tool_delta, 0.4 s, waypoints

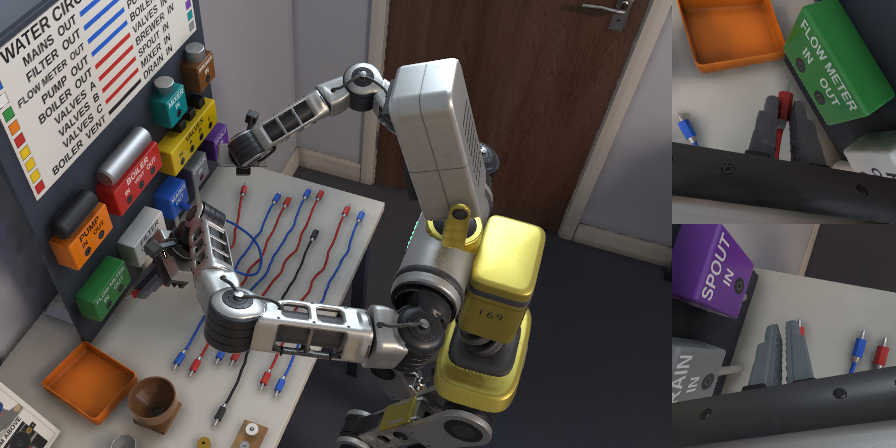R -207 1135 1210, -17 76 63, 99 11 13, 6. L -369 1125 820, -66 70 -26, -48 -13 87, 13. Base. Camera 1265, 1 75 66, 100 -2 0

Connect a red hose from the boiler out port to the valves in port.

R460506566477485510519 L500500500500500500487 B500500500
